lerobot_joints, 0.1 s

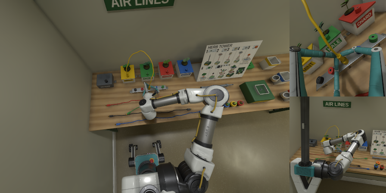R joints 130 28 -117 124 -147 87 91, 717 -92 58, 90 -13 -42, -44 -34 -83, 7, tips 0 -8 163, 12 8 167, -7 0 163. Torso joints 134. Base. Camera 309 -11 852, 36 -4 -93, -12 -99 0
{"j1.pos": 129.7, "j2.pos": 28.1, "j3.pos": -116.6, "j4.pos": 123.6, "j5.pos": -146.7, "j6.pos": 86.7, "j7.pos": 90.5, "grip.pos": 4, "thumb_x.pos": 0.0, "thumb_y.pos": -7.9, "thumb_z.pos": 163.3, "index_x.pos": 11.9, "index_y.pos": 8.2, "index_z.pos": 166.9, "middle_x.pos": -7.3, "middle_y.pos": -0.3, "middle_z.pos": 162.9, "t1.pos": 133.8, "forward.pos": 0.0, "left.pos": 0.0, "turn_left.pos": 0.0}

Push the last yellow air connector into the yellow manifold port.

{"j1.pos": 130.2, "j2.pos": 27.8, "j3.pos": -117.2, "j4.pos": 123.7, "j5.pos": -146.8, "j6.pos": 86.6, "j7.pos": 91.1, "grip.pos": 9, "thumb_x.pos": 0.0, "thumb_y.pos": 10.1, "thumb_z.pos": 152.0, "index_x.pos": -15.0, "index_y.pos": -9.1, "index_z.pos": 146.1, "middle_x.pos": 13.7, "middle_y.pos": -7.1, "middle_z.pos": 150.4, "t1.pos": 130.0, "forward.pos": 0.0, "left.pos": 0.2, "turn_left.pos": 0.0}
